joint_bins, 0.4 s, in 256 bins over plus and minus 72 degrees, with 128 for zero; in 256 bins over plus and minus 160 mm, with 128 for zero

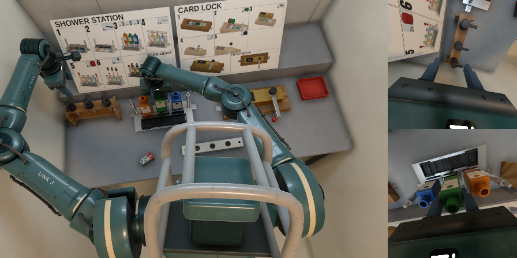R joints 84 -15 -97 42 -90 82 -123, 522 107 137, 0 0 -100, -1 100 0, 44. L joints 111 50 -119 65 -72 84 -79, 552 415 254, 1 -1 -100, -100 -1 -1, 58. Torso joints 443. Base. Camera 19 39 1089, 34 -5 -94, -14 -99 0

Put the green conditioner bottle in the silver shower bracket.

125 127 127 125 127 126 127 69 128 128 128 128 128 128 128 134 128 128 128 128
